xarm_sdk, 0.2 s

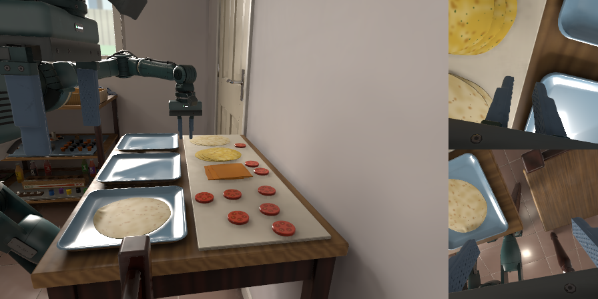R 384 -290 232, -1 0 -100, 0 -100 0, 110. L 459 325 59, 0 -1 -100, -99 -15 0, 24. Base. Camera 546 -599 310, 5 95 -31, 100 -4 3
right.set_servo_cartesian([383.5, -290.0, 232.3, -179.8, 0.5, 0.0])
right.set_gripper_position(850)
left.set_servo_cartesian([459.4, 325.3, 58.7, -179.8, -0.4, -81.7])
left.set_gripper_position(184)
base.move(0.0, 0.0, 0.0)

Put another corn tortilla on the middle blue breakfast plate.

right.set_servo_cartesian([383.6, -290.0, 232.3, -179.8, 0.5, 0.0])
left.set_servo_cartesian([475.2, 378.2, 59.8, -179.6, -0.1, -81.6])
base.move(-0.1, 0.0, 0.0)
